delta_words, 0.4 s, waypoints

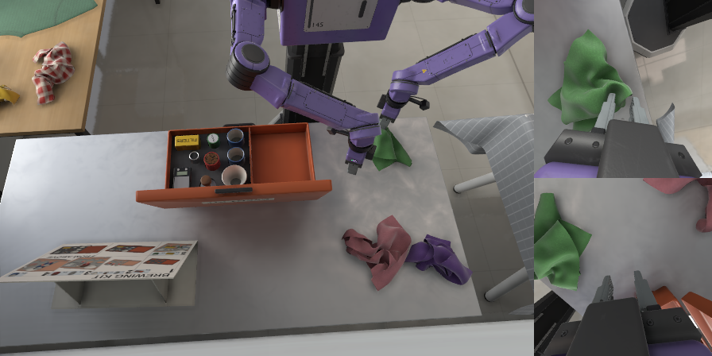R 264 1010 487, 9 100 -4, -39 0 -92, 39. L 396 1064 676, -1 100 0, 44 1 90, 28. Base. Camera 1111, -1 92 40, 100 1 0

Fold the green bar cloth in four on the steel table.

R right 27 down 14 away 3 tipaway 1 tipleft 2 close 5 L right 10 up 12 near 5 ccw 3 open 4
